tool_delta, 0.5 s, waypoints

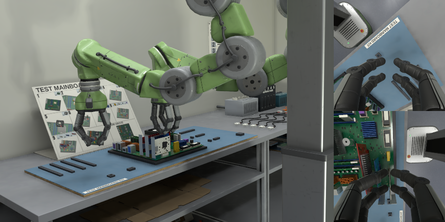R -14 285 1333, 2 100 -2, 68 -3 -73, 4, tips 19 -10 145, 18 10 146, -18 10 146, -18 -10 145. L -230 269 1159, 0 100 0, -100 0 -10, 15, tips 18 16 147, 18 -16 147, -18 -15 147, -18 15 146. Base. Camera 1258, -1 16 99, 100 4 0

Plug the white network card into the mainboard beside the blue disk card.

R634494479501499538504t500499501i500502500m500503501r500498501 L499499500500500500499i500500500m500501499r500500500 B500500500
